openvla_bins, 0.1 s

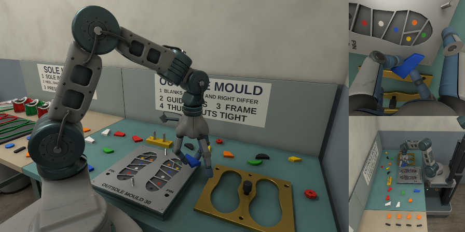R 58 142 708, 1 94 35, 87 -18 46, 24, tips 0 -22 157, 98 0 156, 0 21 156, -98 0 156. Base. Camera 450, 0 -94 -34

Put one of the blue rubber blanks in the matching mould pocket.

111 132 129 128 110 121 15 128 128 128 128 128 128 128 128 128 128 128 128 128 128 128
